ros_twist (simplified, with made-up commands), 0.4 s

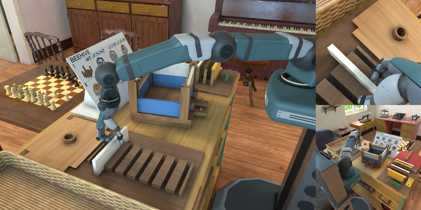R 574 443 73, -58 0 -81, 81 3 -58, 21, tips 16 41 124, 23 75 95, 5 78 102. Base. Camera 192 964 611, 35 -77 -53, -91 -42 0

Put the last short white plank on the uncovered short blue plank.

twist: {linear: {x: -0.004, y: 0.001, z: -0.013}, angular: {x: 0.00, y: 0.00, z: 0.00}}
gripper: {position: 0.022}
thumb: {thumb_x: 0.000, thumb_y: 0.000, thumb_z: 0.000}
index: {index_x: 0.000, index_y: 0.000, index_z: 0.000}
middle: {middle_x: 0.000, middle_y: 0.000, middle_z: 0.000}
cmd_vel: {linear: {x: 0.000, y: 0.000}, angular: {z: 0.000}}
